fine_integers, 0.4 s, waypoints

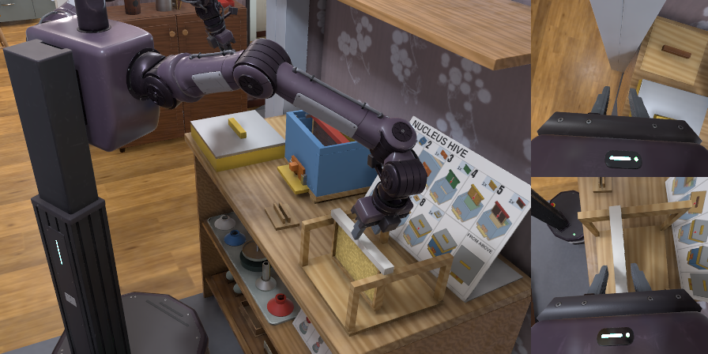R 125 -734 186, 23 37 -90, 85 -53 0, 40. L 688 91 236, 38 -14 -92, -34 -94 0, 34. Base. Camera -763 -1086 900, 69 49 -53, 58 -82 1
12485,-73407,18635,-25074,-13945,-5677,4036,68772,9075,23598,29624,-5180,6190,3382,0,0,0

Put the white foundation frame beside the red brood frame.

12508,-73375,15487,-25078,-13948,-5668,4036,68757,9060,23625,29632,-5186,6206,3382,-2,-2,2
